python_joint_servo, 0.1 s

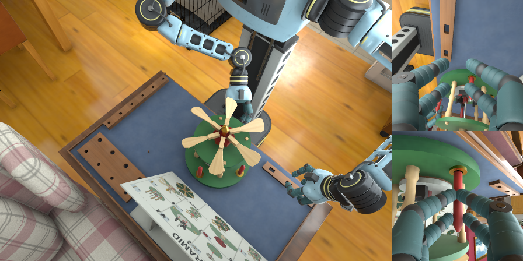R joints 66 1 -116 111 3 -69 1, 318 173 94, 56 55 -62, -71 71 0, 0, tips 19 -8 130, 19 5 131, -19 14 131, -19 -13 131. L joints 91 89 -106 95 -70 79 9, 378 428 152, -9 -35 -93, 99 10 -14, 19, tips 18 18 131, 19 -18 131, -19 -18 131, -19 17 131. Torso joints 755. Base. Camera 727 330 884, -34 -28 -90, -68 73 3
right.servo_j([1.146, 0.024, -2.023, 1.932, 0.059, -1.211, 0.018])
right.gripper.move(0.000)
right.move_thumb(0.019, -0.008, 0.130)
right.move_index(0.019, 0.005, 0.131)
right.move_middle(-0.019, 0.014, 0.131)
right.move_ring(-0.019, -0.013, 0.131)
left.servo_j([1.586, 1.554, -1.843, 1.666, -1.220, 1.385, 0.158])
left.gripper.move(0.019)
left.move_thumb(0.018, 0.018, 0.131)
left.move_index(0.019, -0.018, 0.131)
left.move_middle(-0.019, -0.018, 0.131)
left.move_ring(-0.019, 0.017, 0.131)
torso.move(0.755)
base.move(0.000, 0.000, 0.000)

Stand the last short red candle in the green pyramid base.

right.servo_j([1.132, 0.022, -2.035, 1.914, 0.041, -1.201, 0.026])
right.move_thumb(0.019, -0.007, 0.130)
right.move_index(0.019, 0.001, 0.129)
right.move_middle(-0.019, 0.008, 0.130)
right.move_ring(-0.019, -0.007, 0.130)
left.gripper.move(0.020)
